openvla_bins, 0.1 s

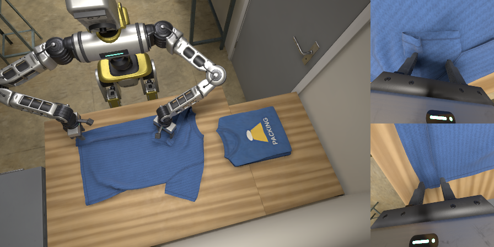R -508 51 1174, -2 44 90, 23 88 -42, 39. L -107 49 1277, -5 45 89, -84 -51 21, 71. Base. Camera 1223, 3 -38 -93

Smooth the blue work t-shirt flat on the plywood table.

128 128 128 128 128 128 90 129 128 128 128 126 129 183 128 128 128
